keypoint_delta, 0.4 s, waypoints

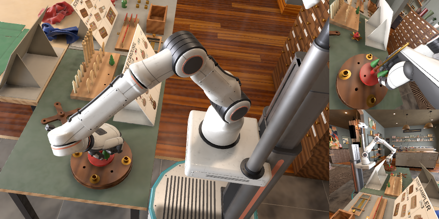R -145 949 628, 5 100 4, 61 -6 79, 16, tips 21 47 176, 34 84 177, 9 85 178, -14 59 87, -29 54 78. Base. Camera 1059, 6 74 67, 100 -9 0

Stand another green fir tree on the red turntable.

R505511500508499511490500488t500504499i500499500m500497499r499500501l501500500 B500500500
